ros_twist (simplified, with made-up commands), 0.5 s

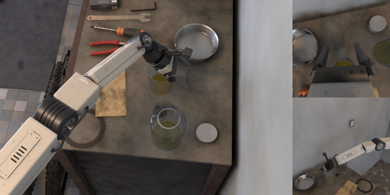R 819 89 97, 47 -52 -71, -74 -67 0, 68. Camera 356 -328 1136, 27 37 -89, 78 -63 -2

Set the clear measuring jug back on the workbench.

twist: {linear: {x: -0.078, y: 0.071, z: 0.158}, angular: {x: 0.00, y: 0.00, z: 0.00}}
gripper: {position: 0.068}
